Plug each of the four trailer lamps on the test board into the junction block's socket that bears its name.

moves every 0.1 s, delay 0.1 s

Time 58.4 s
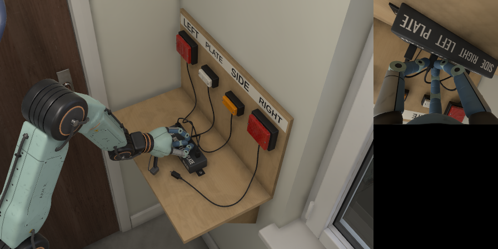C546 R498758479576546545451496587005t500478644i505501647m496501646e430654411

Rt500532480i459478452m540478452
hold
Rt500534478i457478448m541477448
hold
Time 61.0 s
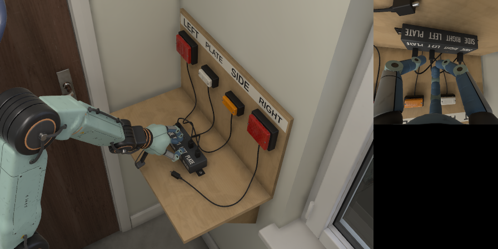C546 R491751472557566549469463587015t500470646i507504647m492504647e420645394

R498495492504506517500
R499496495504504514500
R500497494502504511500
R500499493501504510500
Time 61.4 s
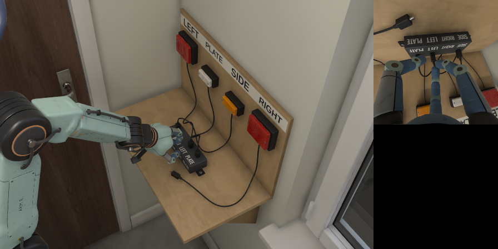C546 R490749469545574550486451586015t500470646i507504647m492504647e418644390

R501499493500505511500
R501499492500506514500
R501500491501507517500
R502501491501507517500
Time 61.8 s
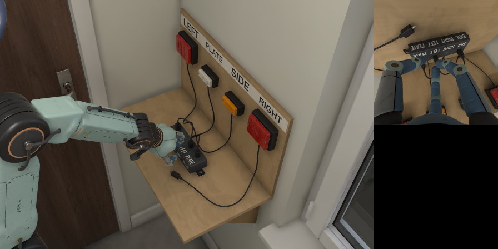C546 R490748465534581548501449586015t500470646i507504647m492504647e418643389

R504503492500507517500
R504505493499507517500
R504506493498507517500
R504507493498506517500
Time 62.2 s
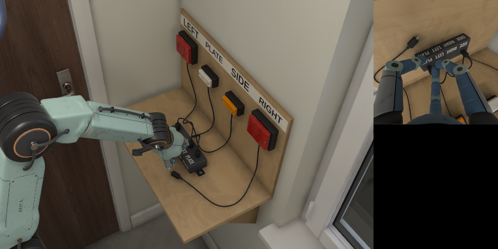C546 R490750461517587545524452584015t500470646i507504647m492504647e422645390

R504508494498506517500
R504509496498506517500
R504509497497506517500
R504510497496505518500
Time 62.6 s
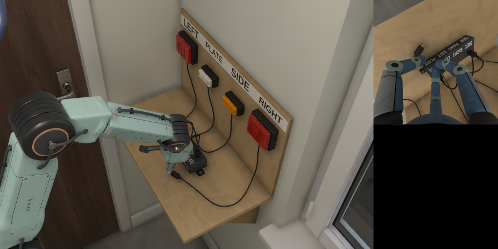C546 R491753459499591542543463582015t500470646i507504647m492504647e430648394

R504511498496505518500
R504512499496505517500
R504512499496504516500
R503512499495503516500
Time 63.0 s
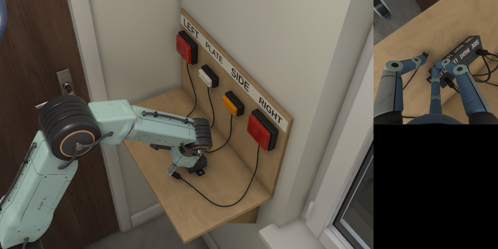C546 R492758457478590538557481580015t500470646i507504647m492504647e441655399

R502510500496502514500
R502509500497502510500
R501506500498501506500
hold
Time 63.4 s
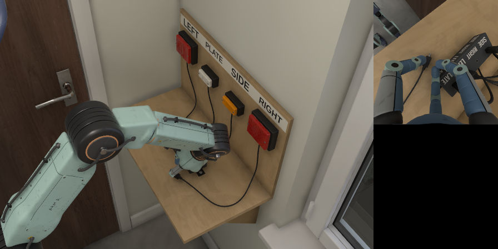C546 R493762457461586534563498578015t500470646i507504647m492504647e451663403

R500500501500500501500m500501501
R500500501m500502501
Rm501503501
Rt500496501m501504501
hold
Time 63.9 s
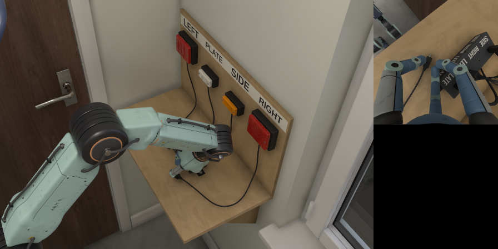C546 R493763457459585533563500578015t500470646i508504647m493503647e452664403

Rt500497500m500504500
Rm500504499
hold
Rm499504499
Rm498504500
Rm497503502
Rm496504504
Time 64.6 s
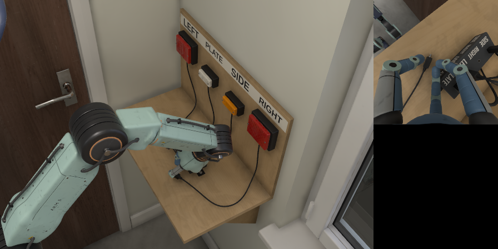C546 R493763457459585533563500578017t500466646i508504647m494504646e452664403

Rm496503505
hold
Rm496502504
Rm497501502
R502504499500499500500m498501499
R503509497500497500500m499500497
R504513497500497500500m496503498
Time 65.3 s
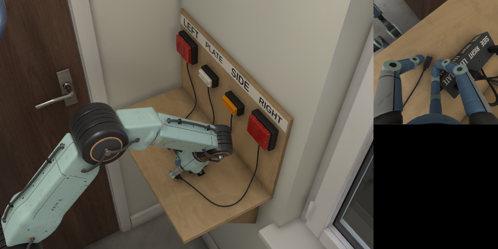C546 R493764457459585533562500579017t500466646i507504647m493502647e452664403

R503515498m497505497
R501513499m499506498
R500510500m502505500
R500507500m504503503
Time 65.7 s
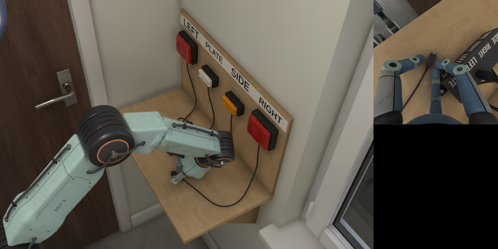C546 R494769456458585532560500580019t500466646i507504647m491506644e455667404

Rm511498500
Rm512495499
Rm511493498
Rm506495499
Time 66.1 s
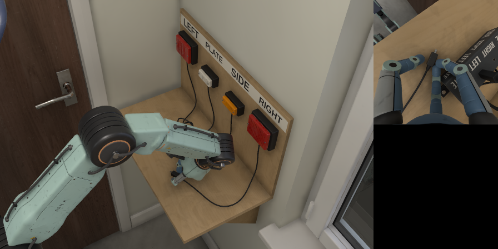C546 R494770456458585532561500580016t500466646i510503648m497503646e455668404

R500501501m501497499
Rm496501499
R500500500t500501500m495503500
Rt500502500m496504500
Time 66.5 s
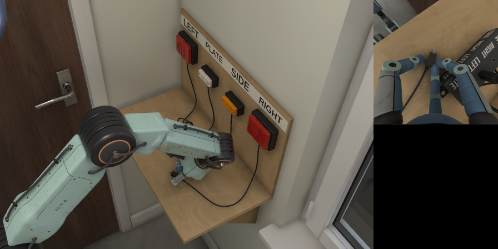C546 R494770456458585532560500580016t500466646i510504648m497500646e456668405

Rm497504501
Rt500500501m495506502
Rt500499501m493508503
Rm492510504
Rt500506500i495497499m502499501
R501502500m502499501
Rt500507499m503498501
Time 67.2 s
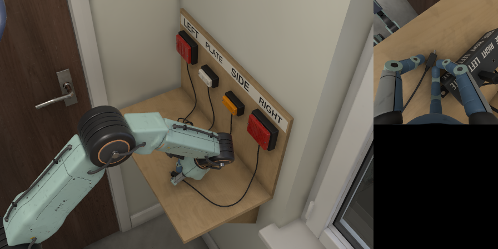C546 R494770456458585532560500580016t500468647i508504648m494504646e455668405

Rt500506500
R499502500t500506499
Rt500506498i488495494m507496496
Rt500520490i470485477m524486480
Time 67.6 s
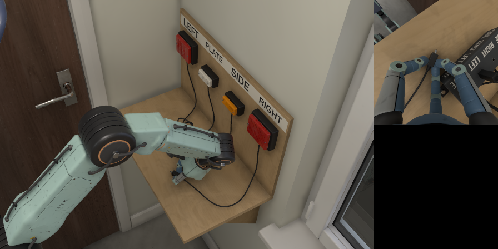C546 R494770456458585532560500580010t500475647i508503649m496502647e455668405

Rt500533479i458478455m536479459
Rt500537475i456477445m540477450
Ri456477446
Rt500531481i459479455m536479459
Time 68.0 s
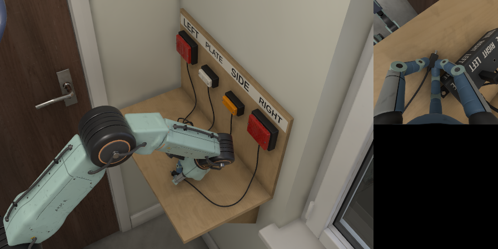C546 R494771456458585532560500580005t500478645i506501647m497501645e456668405

Rt500526486i463481464m532481468
Rt500525487i464481466m531482470
hold
R500495500501499498500
R499489500503499494500
R498483500505499490500
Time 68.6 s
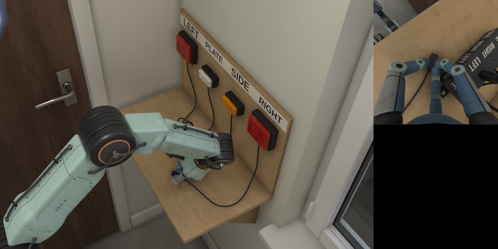C546 R494770456459585532560499580005t500478645i507501648m497502645e455667404

R498479501506498487500
R499476501506497485500
R499476502507497484500
R498476503507497484500
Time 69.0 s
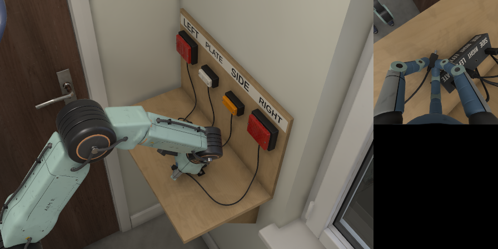C546 R494761456474589538556482581005t500478645i507501648m497501645e445658400

R498477503506496484500
R498477503505496483500
R498477504505496482500
R498478505505496483500
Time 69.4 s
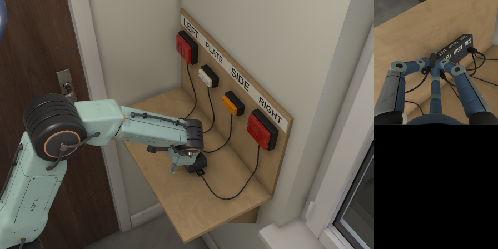C546 R494751458494589546544461581005t500478645i507501648m497501645e432649394

R499480505504496483500
R500480506504496483500
R499480507503496483500
R499481508503496483500
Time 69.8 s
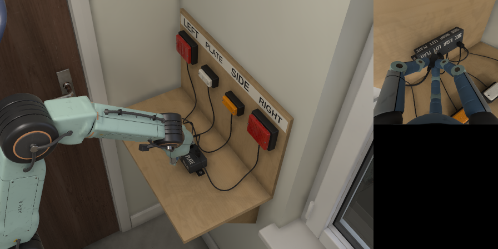C546 R494743460512585551529448581005t500478645i507501648m497501645e421644389

R499481509503495483500
R500482510502495482500
R500483511501496482500
R500483512501496482500
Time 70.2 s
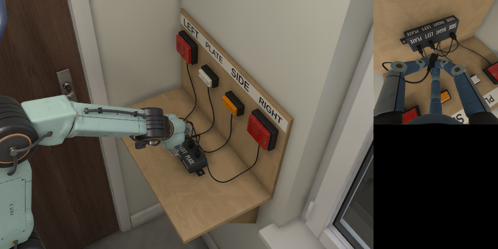C546 R494733464531577556506440580005t500478645i507501648m497501645e414642384

R501484514500495483500
R502487517499495483500
R502490520499496482500
R503494522498496482500
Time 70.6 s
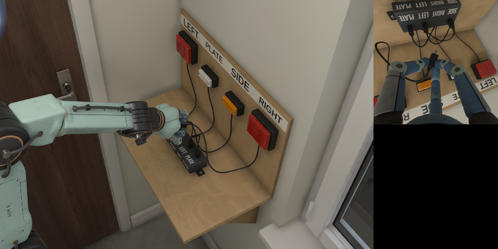C546 R495726471546567558484441579005t500478645i507501648m497501645e411641382

R503499524496496483500
R502507524494496484500t500526486i463481465m531482469
R500515522491497484500t500529483i460480459m534480463
R498521519489498485500t500526486i463482465m531482469
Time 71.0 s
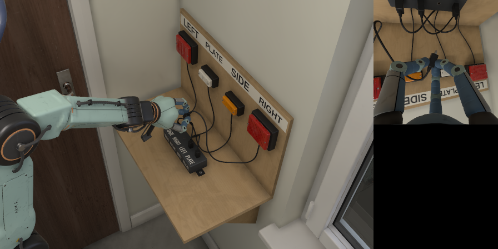C546 R497726480559557558465453581005t500478645i507501648m497501645e415642387

R496524515489498486500
R495526511488498487500
R495527508487498488500
R495525505489499490500
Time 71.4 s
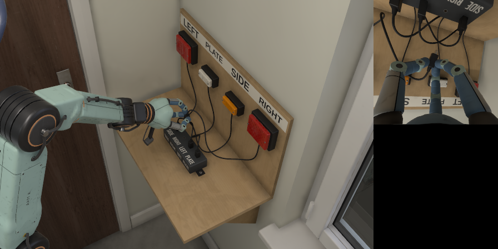C546 R496736487569553550455476586005t500478645i506501648m497502645e421646398

R495523504490499492500
R495520502493499496500
R497518500496500500500
R499511499498500501500
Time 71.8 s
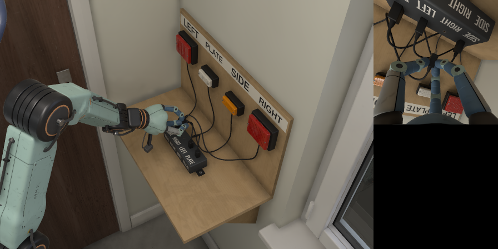C546 R494746489574551544452495587005t500478645i506501648m497502645e424650407

R500504500
hold
hold
R500502500500500501500
R500505500500500502500
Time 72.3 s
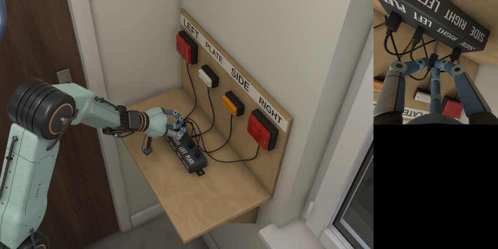C546 R494749489573553543452496587005t500478645i506501648m497502645e425651408

R500508500
R500508500500500501500
R500508500
R500508500
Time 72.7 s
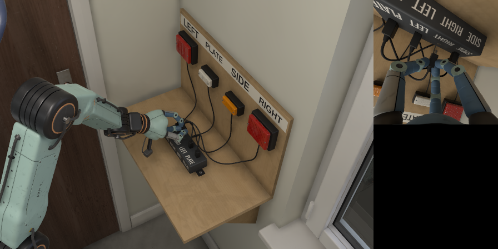C546 R494752489572554543452495587005t500478645i506501648m497502645e426652410

R500507500
R500506500
R500506500
R500506500
